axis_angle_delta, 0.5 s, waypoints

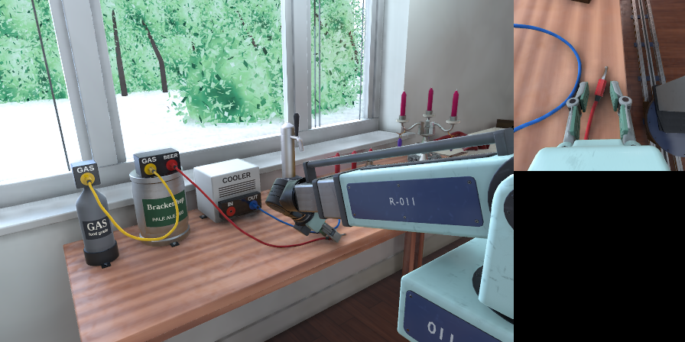R -128 -557 800, -72 -3 -69, -4 100 -1, 36. Base. Camera 502 115 1269, -49 -82 -29, -85 52 -5

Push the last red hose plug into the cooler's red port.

position: 0.0 0.0 0.0; rotation: 0.14 -0.19 0.97 0.5; gripper: 0.0
base: 0.0 0.0 0.0
